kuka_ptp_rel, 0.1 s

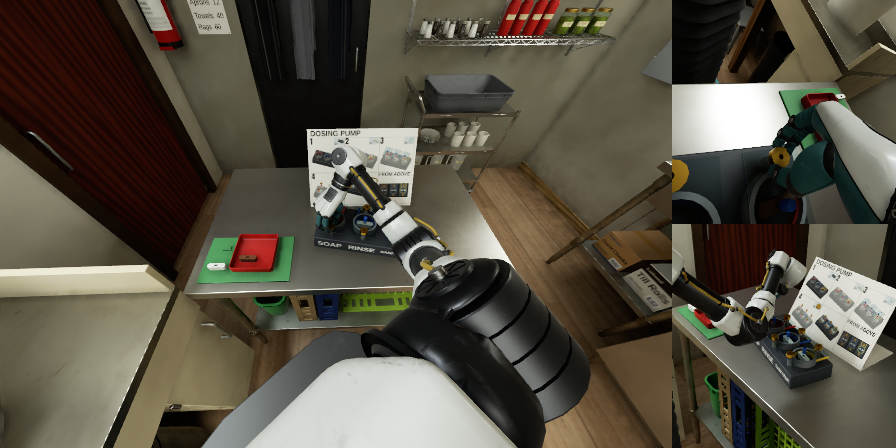R joints 24 37 89 76 -110 -80, 428 -347 105, 0 1 -100, -7 100 1, 18, tips 15 29 124, 24 61 125, 6 62 125, -10 43 56, -22 42 51. Torso joints 444. Base. Head -40 50. Camera 52 -55 682, 49 -41 -77, -64 -77 0

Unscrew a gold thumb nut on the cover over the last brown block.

PTP_REL {A1 0.04, A2 -0.05, A3 -0.04, A4 -0.06, A5 -0.03, A6 -0.01}
GRIP(2.9)
SET_thumb({thumb_x -0.5, thumb_y -4.4, thumb_z 2.1})
SET_index({index_x 0.0, index_y 1.3, index_z 0.5})
SET_middle({middle_x 0.2, middle_y 2.2, middle_z 0.6})
